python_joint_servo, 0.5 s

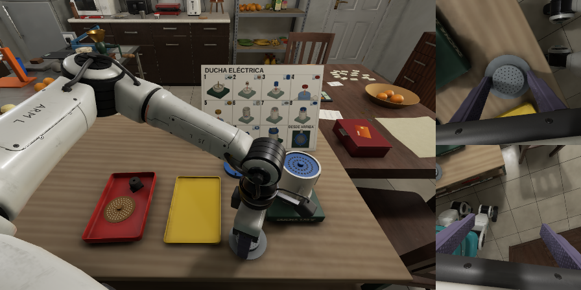R joints 7 137 24 105 -35 101 -152, 301 -322 403, 0 0 -100, 0 -100 0, 128. L joints 93 26 -108 112 -93 73 0, 378 74 21, 0 0 -100, -100 -7 0, 73. Torso joints 372. Base. Head 27 41. Camera 145 38 509, 67 34 -66, 45 -89 0
right.servo_j([0.131, 2.388, 0.413, 1.830, -0.619, 1.765, -2.656])
right.gripper.move(0.128)
left.servo_j([1.626, 0.455, -1.884, 1.947, -1.628, 1.282, -0.005])
left.gripper.move(0.073)
torso.move(0.372)
base.move(0.000, 0.000, 0.000)
head.move(0.470, 0.714)

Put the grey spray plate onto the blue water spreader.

left.servo_j([1.627, 0.456, -1.884, 1.949, -1.628, 1.281, -0.004])
left.gripper.move(0.019)
